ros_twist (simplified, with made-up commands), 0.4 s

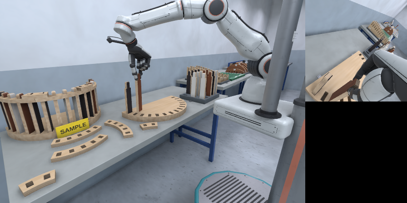R 532 452 249, -2 1 -100, 54 -84 -2, 7, tips 22 47 176, 22 87 178, 9 64 89, -14 61 79, -31 59 72. Base. Camera -341 849 402, 83 -47 -31, -50 -87 -2

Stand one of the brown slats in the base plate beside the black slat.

twist: {linear: {x: 0.012, y: 0.010, z: -0.003}, angular: {x: -0.01, y: -0.01, z: 0.00}}
gripper: {position: 0.000}
thumb: {thumb_x: 0.000, thumb_y: 0.000, thumb_z: 0.000}
index: {index_x: 0.000, index_y: 0.000, index_z: 0.000}
middle: {middle_x: 0.000, middle_y: 0.000, middle_z: 0.000}
ring: {ring_x: 0.000, ring_y: 0.000, ring_z: 0.000}
little: {little_x: 0.000, little_y: 0.000, little_z: 0.000}
cmd_vel: {linear: {x: 0.000, y: 0.000}, angular: {z: 0.000}}
